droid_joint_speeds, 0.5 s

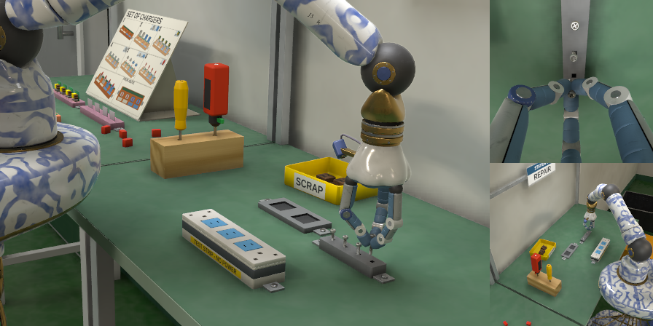R joints 63 58 -10 71 11 53 -21, 273 -537 57, 0 1 -100, 59 -81 -1, 0, tips 0 -8 145, 6 4 146, -7 4 145. Torso joints 589. Base. Camera -674 -937 467, 80 53 -28, 56 -83 3

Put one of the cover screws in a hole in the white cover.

[0.06, -0.45, 0.00, 0.85, 0.00, -0.40, -0.17, 1.00, 0.000, 0.004, -0.002, -0.003, -0.003, -0.002, 0.004, -0.002, -0.003, 0.000, 0.000, 0.000, 0.000]
